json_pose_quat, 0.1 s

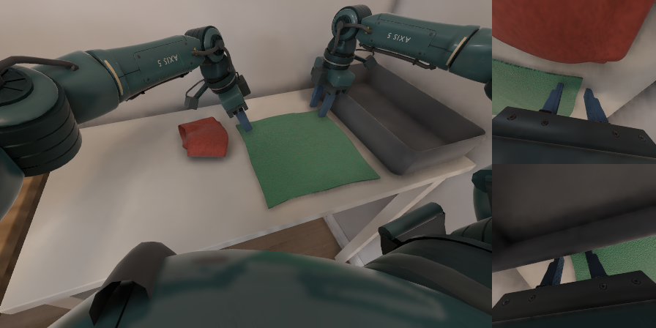R 495 -421 819, 1 8 -100, -99 13 0, 40. L 519 -203 821, -3 -38 -92, 99 -11 1, 40. Base. Head -23 49. Camera 101 -30 1171, 60 -25 -76, -39 -92 0
{"right": {"position": [0.495, -0.421, 0.819], "rotation": [0.032, -0.661, 0.749, 0.027], "gripper": 0.040}, "left": {"position": [0.519, -0.203, 0.821], "rotation": [0.135, 0.733, 0.652, -0.140], "gripper": 0.040}, "base": [0.000, 0.000, 0.000], "head": [-0.400, 0.861]}

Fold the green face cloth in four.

{"right": {"position": [0.495, -0.421, 0.808], "rotation": [0.034, -0.661, 0.749, 0.023]}, "left": {"position": [0.518, -0.204, 0.811]}, "head": [-0.397, 0.860]}
